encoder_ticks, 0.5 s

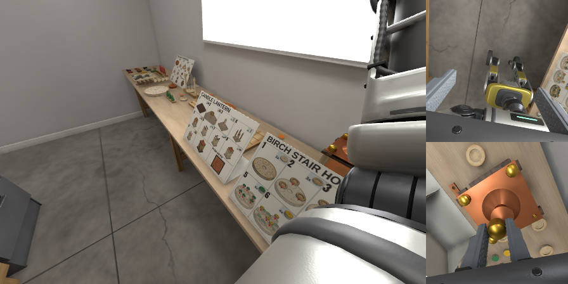R joints 147 30 90 86 35 68 -86, 125 -656 1150, 0 0 -100, -31 -95 0, 25. L joints 157 31 -107 84 146 -115 57, 305 152 1414, 0 0 -100, 0 -100 0, 110. Torso joints 489. Base. Head -35 40. Camera 110 -49 1372, 63 -44 -64, -57 -82 0
3725,2391,3075,3025,2448,2824,1067,25,3839,2399,828,2998,3709,737,2695,110,489,0,0,2048,1651,2502

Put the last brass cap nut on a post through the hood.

3789,2597,2973,2828,2450,2851,571,17,3839,2399,828,2999,3709,737,2695,110,489,0,0,2048,1651,2502
